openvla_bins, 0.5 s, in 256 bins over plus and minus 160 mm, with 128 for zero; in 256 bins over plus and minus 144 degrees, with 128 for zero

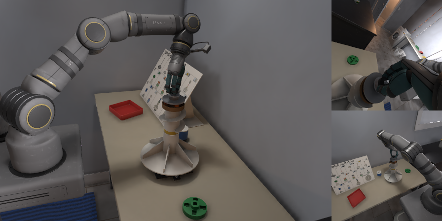R 30 -68 874, -3 88 47, -46 41 -79, 21, tips 13 21 104, 18 53 105, 4 55 105. Base. Camera 657, 5 -88 -47

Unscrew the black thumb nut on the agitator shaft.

130 127 130 129 90 109 19 128 128 128 128 128 128 128 128 128 128 128 128
